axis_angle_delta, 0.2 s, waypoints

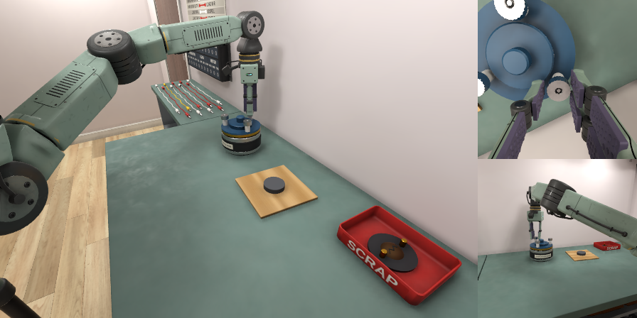R 866 50 126, 0 0 -100, 75 66 1, 30. Base. Camera 319 -465 403, 58 61 -54, 71 -70 -4

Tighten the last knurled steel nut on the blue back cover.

position: 0.1 0.0 0.1; rotation: -0.09 0.04 1.00 1.0; gripper: 1.8
base: 0.0 0.0 0.1
